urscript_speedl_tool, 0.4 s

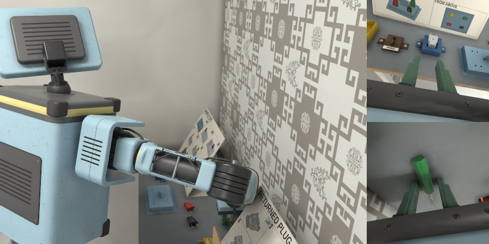R 175 794 1080, -4 94 33, -99 -1 -12, 36. L -219 716 1437, 85 52 10, 12 1 -99, 30. Base. Camera 812, 0 35 94, 100 -1 0

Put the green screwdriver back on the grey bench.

speedl(in_tool([-0.028, 0.002, -0.075, 0.00, 0.00, 0.00]), a=5) # right
rq_move(171) # right
speedl(in_tool([0.000, 0.000, 0.000, 0.00, 0.00, 0.00]), a=5) # left
rq_move(185) # left
set_base([0.000, 0.000, 0.000])
